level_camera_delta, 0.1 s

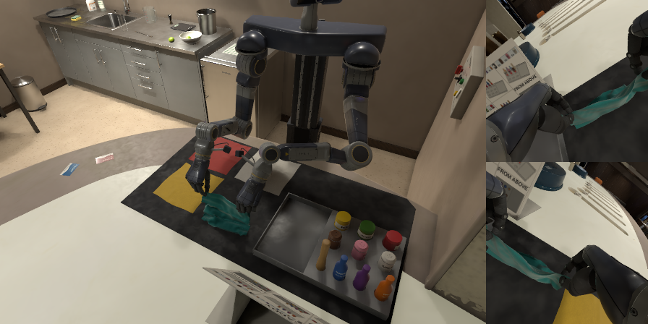R -184 873 796, 10 99 -8, -50 -2 -87, 0, tips 17 39 124, 19 53 124, 7 45 63, -11 43 56, -22 42 51. L -33 872 706, -11 99 5, 52 2 85, 0, tips 17 -41 123, 18 -54 124, 6 -45 63, -10 -43 56, -22 -42 51. Base. Camera 989, -3 67 74, 100 4 0

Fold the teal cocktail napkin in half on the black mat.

R506512512500500500500t500515494i501486494m500500501r500500500l500500500 L506513511500500500500t501485494i501514494m500500500r500500500l500500500 B500500500
